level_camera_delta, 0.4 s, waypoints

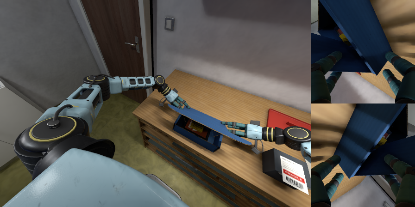R 379 505 259, -62 61 49, -75 -65 -14, 75, tips 19 -46 131, 19 45 131, -19 50 131, -19 -46 131. L 164 506 399, 70 61 -36, -18 65 74, 75, tips 19 46 131, 19 -45 132, -19 -49 131, -19 46 131. Base. Camera 1417, 0 76 65, 100 0 0

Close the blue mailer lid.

R526494483500500500502t500500500i500502500m500494500r500500500 L474494517500500500503t500499500i500497499m500506500r500500500 B500500500
